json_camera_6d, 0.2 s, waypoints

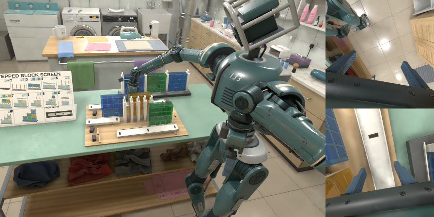R -233 -56 1565, -30 84 46, -25 -53 81, 68. L 200 151 693, -7 84 54, -35 48 -80, 110. Base. Camera 855, 7 -84 -53
{"right": {"position": [-0.233, -0.056, 1.565], "rotation": [-0.920, -0.131, -0.369, -0.249, -0.532, 0.809], "gripper": 0.068}, "left": {"position": [0.200, 0.151, 0.693], "rotation": [0.933, 0.247, -0.261, -0.352, 0.482, -0.802], "gripper": 0.110}, "base": [0.000, 0.000, 0.000]}

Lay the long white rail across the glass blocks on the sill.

{"right": {"position": [-0.234, -0.041, 1.574], "rotation": [-0.920, -0.131, -0.369, -0.249, -0.533, 0.809], "gripper": 0.068}, "left": {"position": [0.200, 0.151, 0.693], "rotation": [0.933, 0.247, -0.261, -0.352, 0.482, -0.802], "gripper": 0.110}, "base": [0.000, 0.000, 0.000]}
